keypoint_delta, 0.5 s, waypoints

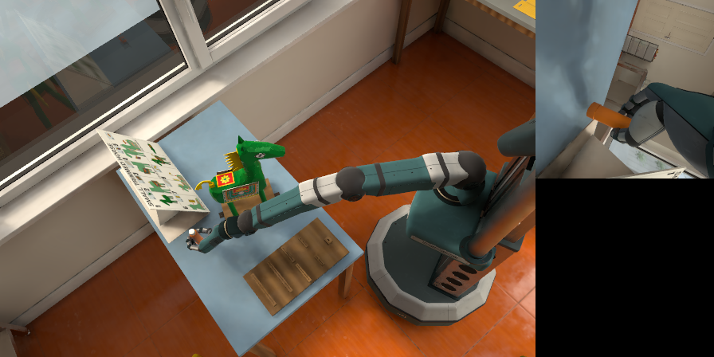R -449 1311 487, -77 43 48, -53 0 -85, 21, tips 16 26 124, 21 63 126, 4 61 125. Base. Camera 2108, -13 88 47, 99 14 0

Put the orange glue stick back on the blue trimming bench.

R497504501491500487507500511t502516495i499488497m501496498 B500500500
